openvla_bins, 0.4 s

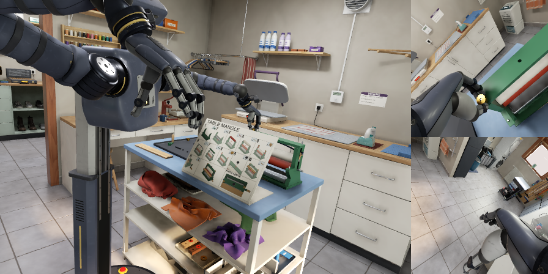R -72 -39 467, -10 96 24, 96 16 -24, 96, tips 15 -12 123, 21 106 124, 4 106 125, -13 107 122, -28 104 102. L 252 -45 1395, -9 96 25, -84 6 -54, 16, tips 18 -32 124, 23 -62 125, 6 -62 125, -9 -40 60, -21 -40 54. Base. Camera 499, 10 -97 -24

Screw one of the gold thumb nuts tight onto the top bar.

128 128 128 128 128 128 255 128 128 128 128 128 128 128 128 128 128 128 128 128 128 128 129 128 128 118 227 152 0 129 121 122 127 133 126 128 131 126 128 128 126 128 127 126 128 128 128
